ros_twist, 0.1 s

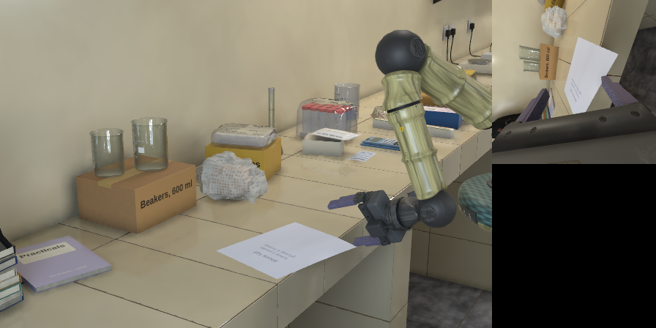R 469 -9 81, 55 -74 -37, -55 0 -83, 100. Camera 970 1327 638, -19 -94 -28, -98 21 -1

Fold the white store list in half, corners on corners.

twist: {linear: {x: -0.063, y: 0.016, z: -0.059}, angular: {x: -0.06, y: -0.68, z: -0.17}}
gripper: {position: 0.100}
